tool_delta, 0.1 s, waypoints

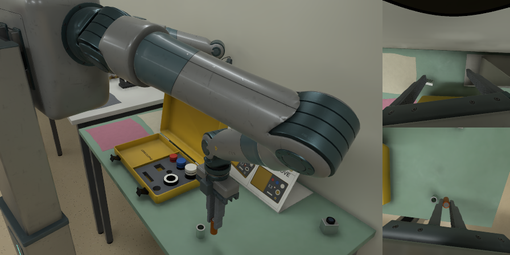R 71 648 644, 0 100 0, 56 0 -83, 21. L 108 566 1284, 0 100 0, 70 0 -71, 128. Base. Camera 743, 0 47 88, 100 -1 0

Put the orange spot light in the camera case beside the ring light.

R537434486500500500480 L500500500500500500500 B500500500
